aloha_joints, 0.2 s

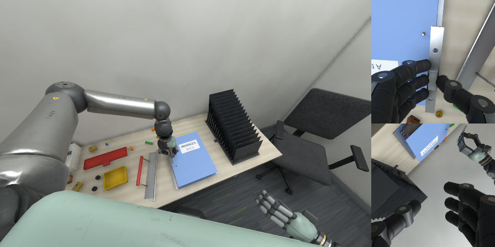R joints -15 97 -80 129 53 27 -8, 272 -276 240, 68 69 -26, -41 65 64, 32, tips 0 -26 145, 23 23 147, 0 24 147, -23 24 146. L joints 85 37 -108 112 -72 -12 104, 435 164 152, -1 0 -100, -49 87 1, 8, tips 0 13 145, 23 -12 146, 0 -13 147, -23 -12 146. Torso joints 854. Base. Head 10 50. Camera 129 12 797, 63 11 -77, 17 -98 0
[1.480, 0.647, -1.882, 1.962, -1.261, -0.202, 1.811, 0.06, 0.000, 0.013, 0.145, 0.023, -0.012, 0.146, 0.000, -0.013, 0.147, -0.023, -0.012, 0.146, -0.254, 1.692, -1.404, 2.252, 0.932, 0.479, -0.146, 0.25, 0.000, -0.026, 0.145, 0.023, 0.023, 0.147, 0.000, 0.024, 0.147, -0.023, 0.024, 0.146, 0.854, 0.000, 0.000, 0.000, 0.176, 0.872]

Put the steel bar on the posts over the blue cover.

[1.481, 0.647, -1.882, 1.962, -1.261, -0.202, 1.812, 0.00, 0.000, 0.008, 0.143, 0.023, -0.013, 0.146, 0.000, -0.007, 0.144, -0.023, -0.016, 0.146, -0.254, 1.692, -1.404, 2.252, 0.932, 0.480, -0.146, 0.25, 0.000, -0.026, 0.145, 0.023, 0.023, 0.146, 0.000, 0.023, 0.147, -0.023, 0.024, 0.146, 0.854, 0.000, 0.000, 0.000, 0.176, 0.872]
